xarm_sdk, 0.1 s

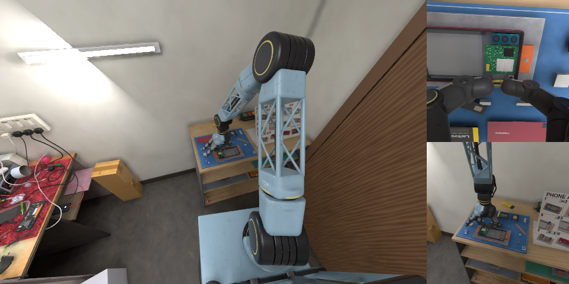R 639 58 45, 0 2 -100, -14 99 2, 8, tips 0 -17 159, 30 113 167, 0 14 160, -30 116 164. Camera 19 193 852, 65 -9 -75, -13 -99 0
arm.set_servo_cartesian([638.8, 57.8, 45.4, 178.7, -0.1, -171.9])
arm.set_gripper_position(46)
arm.move_thumb(0.0, -17.4, 158.5)
arm.move_index(30.3, 112.5, 166.7)
arm.move_middle(0.0, 14.2, 160.5)
arm.move_ring(-30.3, 116.4, 164.2)

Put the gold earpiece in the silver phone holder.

arm.set_servo_cartesian([638.0, 58.4, 41.1, 178.7, -0.1, -172.0])
arm.set_gripper_position(0)
arm.move_thumb(0.0, -14.2, 156.5)
arm.move_index(30.3, 112.3, 167.0)
arm.move_middle(0.0, 9.5, 158.5)
arm.move_ring(-30.3, 116.9, 163.8)
